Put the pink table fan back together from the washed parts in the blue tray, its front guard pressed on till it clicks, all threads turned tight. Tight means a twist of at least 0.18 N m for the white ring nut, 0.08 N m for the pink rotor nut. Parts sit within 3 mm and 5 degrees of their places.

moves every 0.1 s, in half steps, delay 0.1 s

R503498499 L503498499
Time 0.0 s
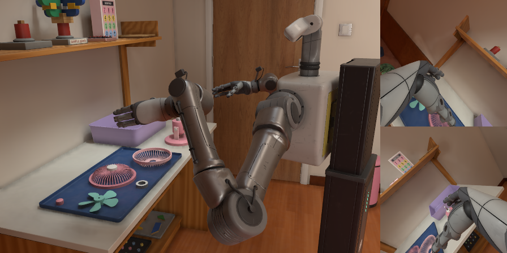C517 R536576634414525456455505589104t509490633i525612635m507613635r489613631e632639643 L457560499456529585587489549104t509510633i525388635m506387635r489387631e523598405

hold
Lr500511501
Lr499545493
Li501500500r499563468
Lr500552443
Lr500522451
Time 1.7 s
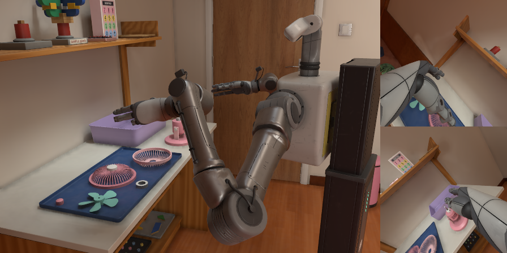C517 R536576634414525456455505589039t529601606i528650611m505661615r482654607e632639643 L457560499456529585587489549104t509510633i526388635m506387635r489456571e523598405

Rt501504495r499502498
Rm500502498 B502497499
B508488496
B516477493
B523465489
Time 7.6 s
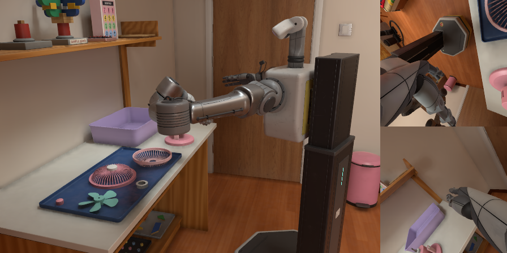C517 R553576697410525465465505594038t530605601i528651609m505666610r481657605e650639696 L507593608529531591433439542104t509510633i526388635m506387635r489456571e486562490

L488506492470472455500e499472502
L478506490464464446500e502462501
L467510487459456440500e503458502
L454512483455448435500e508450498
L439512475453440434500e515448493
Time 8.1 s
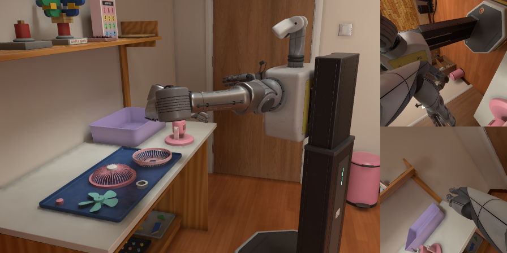C517 R553576697410525465465505594038t530605601i528651609m505666610r481657605e650639695 L499597605518549585403493524104t509510633i526388635m506387635r489456571e488551489

L426514466453434431500e520450489
L416516457457430429500e523454484
L407518445460426431500e528458480
L404518434465424435500e532456481
L406518425472426439500
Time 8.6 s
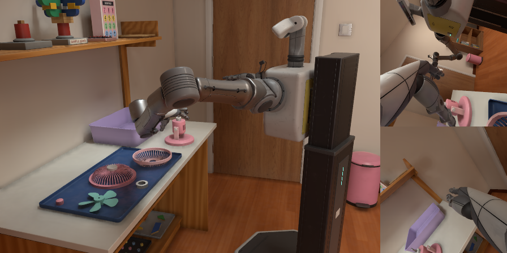C517 R553576697410525465465505594038t530605601i528651609m505666610r481657605e650639695 L473602590507573567431553450104t509510633i526388635m506387635r489456571e494539485

L410516419478430444500
L423518418484438450500
L437514422488446460500
L452512435492456470500e522488486
L468508451495468479500e519494486
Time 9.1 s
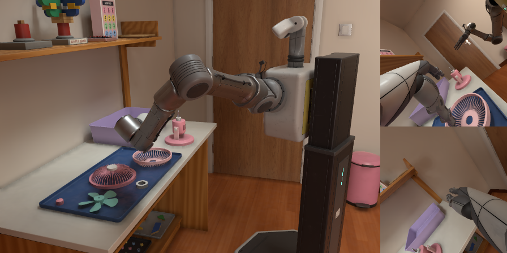C517 R553576697410525465465505594038t530605601i528651609m505666610r481657605e650639695 L456606571506578562484562423104t509510633i526388635m506387635r489456571e502532480

L484502474498482489500
L496502488
hold
hold
Ri501504496
hold
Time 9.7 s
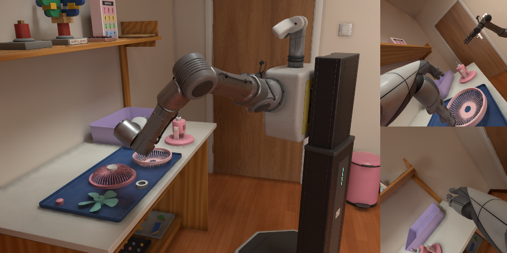C517 R553576697410525465465505594038t530605601i528651609m505666610r481657605e650639696 L454607567505579562493562422104t509510633i526388635m506387635r489456571e504532479

Ri500503496 L504498501500500500500
R498498503487500501500i500502497 L503502499t501495501i500504501m500503500
R487496508467500502500i500500499 L503510499t501491501i500508501m500507500
R475496512446500501500 L502516501t502489500i500510500m500510500
R465496515428502499500 L502518501t502490500i500510500m500511500
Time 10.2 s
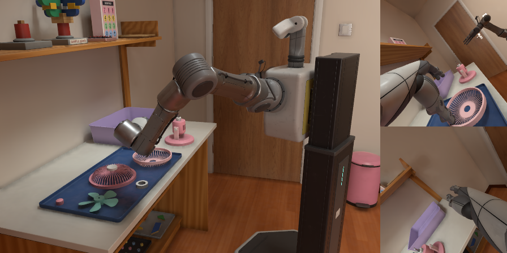C517 R551576698410518462465519592039t530605601i529655604m505666610r481657605e643639696 L454609567505579562493562422093t510503634i526394636m506393635r489456571e503533480

R463496518417506497500e412496498 L502516501t502491500i500509500m500511500
R465496519414508494500e409492495 L504516501t502491500i500510500m500510500
R465500519414512491500e424486501 L504518501t502490500i500510500m500510500
R465504519416514488500e466474525 L503518499t502489500i500510500m500510500
R468508519418518485500e493464542 L503516499t502490500i500510500m500511500
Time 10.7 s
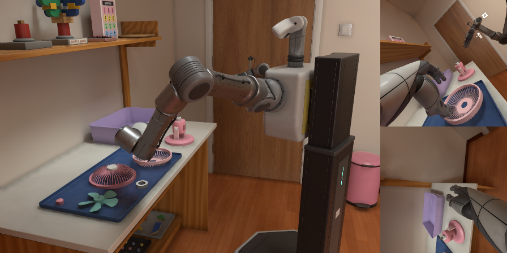C517 R541574702407493464473579555039t530605601i529655604m505666610r481657605e625636697 L454614568505579562493562422061t512487634i526411636m506410635r489456571e500535481

R472510520422522480500e509452557 L504514501t502491500i500510500m500511500
R473512518424526472500e507444561 L503516499t501491500i500510499m500511500
R476518517428528467500e510434563 L503516499t501491500m500511500
R478524514428530470500e504450544 L501518498t501492500i500506500m500505500
R482530512427534479500e485488507 L503518499t500498500m500504500
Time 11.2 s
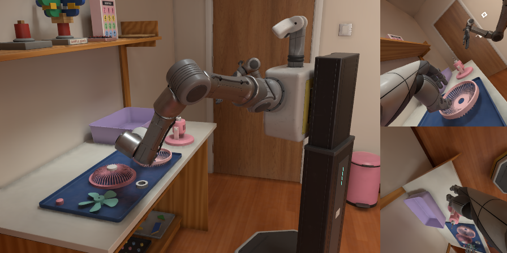C517 R532579708400498491499600493039t530605601i529655604m505666610r481657605e627623711 L454619567505579562493562422030t515473634i526425635m506427635r489456571e498537482

R484534509428538482500e482500498 L503516499t500497500i500504500
R485540504429540473500e494484513 L503516499i500501499m500503499
R489542502432540465500e497474522 L503516499t501492498i499504499m500505498r500500498
R493544500435542465500e491476516 L503516502t500499500i500501500m501500500r501500500
R496548495436546463500e492484512 L502512501t500497499i500501500m500501500r500500499
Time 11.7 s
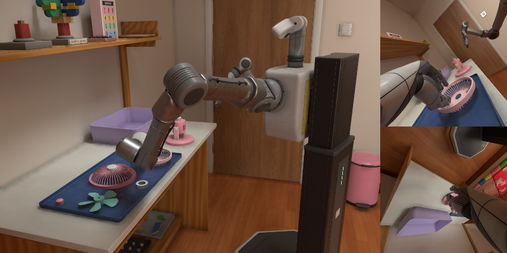C517 R528590711405526520506574434039t530605601i529655604m505666610r481657605e624620713 L454624567505579562493562422018t516466633i525431635m506432634r489456570e496539483

R498552492438548462500e486492503 L503504499t499503501i500499501m500498501r500500501
R501554488441550462500e492490504
R503556485442552460500e491496499
R507556483443552459500
R506558480446554458500e491504496 Li500501500
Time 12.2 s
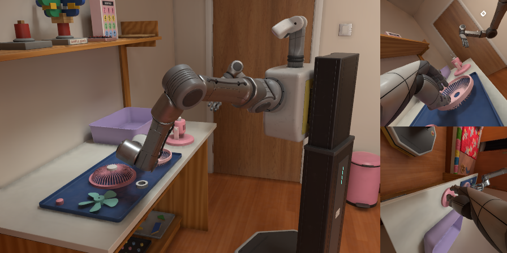C517 R529606708435569531486530405039t530605601i529655604m505666610r481657605e621619713 L454625567505579562493562422022t515468634i525430636m507431635r489456571e496540483

R506558477449556458500e497504498
R510556475452558457500
R509556472453560458500
R508558471456560458500e499514487
R496558463462552464500e498512489
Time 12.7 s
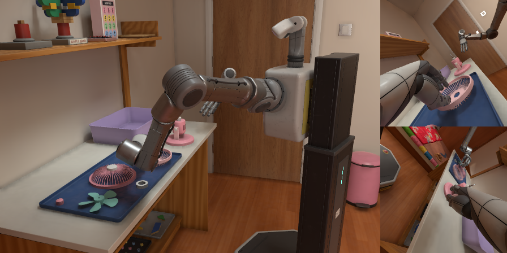C517 R532623701481597515443502418039t530605601i529655604m505666610r481657605e620622710 L454625567505579562493562422022t515469634i525431636m507431635r489456571e496540483

R477552455474538475500e482518480
R464546451485522487500
R459534454493508495500
R460526460 L502498501
R463522465
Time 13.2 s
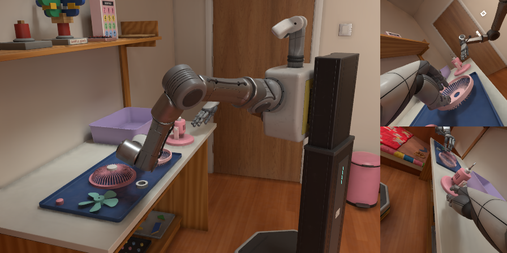C517 R525635689501600500425500433039t530605601i529655604m505666610r481657605e614626705 L454625567505579561493562422022t515469634i525431636m507431635r489456571e496540483

R474516475
R489508488
R499500497
hold
hold
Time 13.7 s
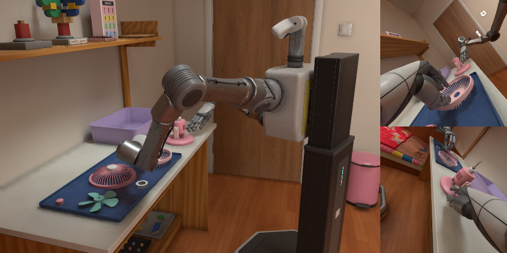C517 R520638685500600500426500433039t530605601i529655604m505666610r481657605e611626703 L454625567505579562493562422022t515469634i525431636m507431635r489456571e496540483

L503498499
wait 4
R504496501
hold
hold
hold
L503520499
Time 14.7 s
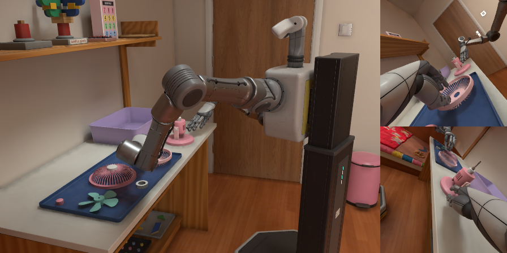C517 R520638685500600500426500433039t530605601i529655604m505666610r481657605e611626703 L454625567505579562493562422022t515469634i525431636m507431635r489456571e496540483

L501542498
L501546498
L501536498
L503518499
hold
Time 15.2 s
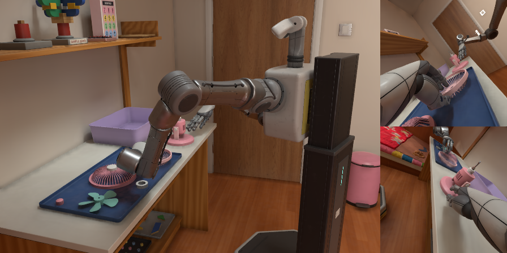C517 R520638685500600500426500433039t530605601i529655604m505666610r481657605e611626703 L453634567506578562493562422022t515469634i525431636m507431635r489456571e492545485

L503498499
hold
L503498499t500498500i500503500m500501500
Lt501495500i500506500m500505500
Li500506500
Lt501496500i500506500m500505500
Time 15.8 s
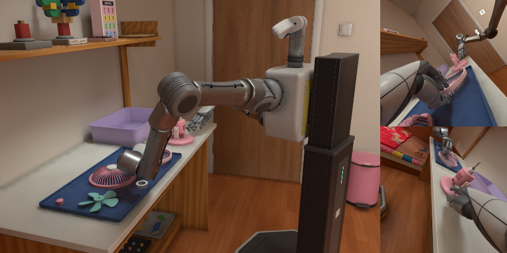C517 R520638685500600500426500433039t530605601i529655604m505666610r481657605e611626703 L454635567505579562493562422014t516465634i525436636m507434635r489456571e492545485

Lt501496500i500506499m500505500
Lt501496500i500506499m500505500
Lt501496500i500506500m500505500
Lt500501500i500499500m500505500
Lt500499500i500501500m500501500
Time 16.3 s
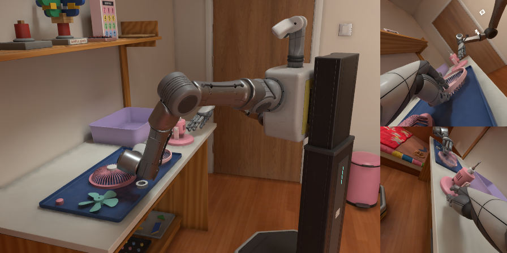C517 R520638685500600500426500433039t530605601i529655604m505666610r481657605e611626703 L454635567505579561493562422005t516462635i526442636m507441636r489456571e492545485

Lt501493498i499503499m500501499r500500499
Lt501488497i499506498m500503498r500500497
Lt501487496m500505497
L503494499t501489496i499506497r500500497
L503472499t501489496i499506498m499506497r500500497
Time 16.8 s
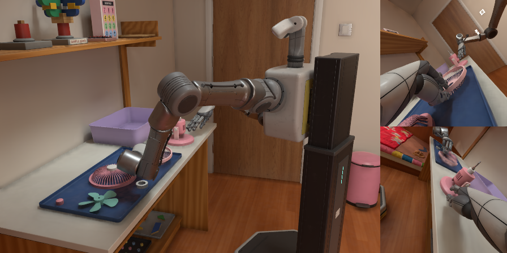C517 R520638685500600500426500433039t530605601i529655604m505666610r481657605e611626703 L454635567505579561493562422001t517459634i526443635m507442635r489456568e492545485

L503448499t501489497r500500497
L503432499t501489497r500500497
L503432502500500500500t501489496m500504498r500499497
L502456501t501489496r500499497
Lt501489496r500499497
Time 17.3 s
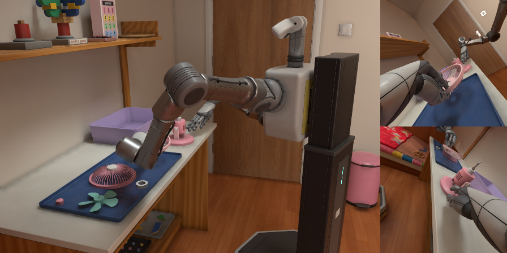C517 R520638685500600500426500433039t530605601i529655604m505666610r481657605e611626703 L454621567505579561493561421000t517459634i526444635m507442635r489455563e498537482

Lt501489496
Lt501489496r500499498
L504492501497500501500t501489497
L506464509483502500500t501489497r500498499
L506432519469502503500t501489497
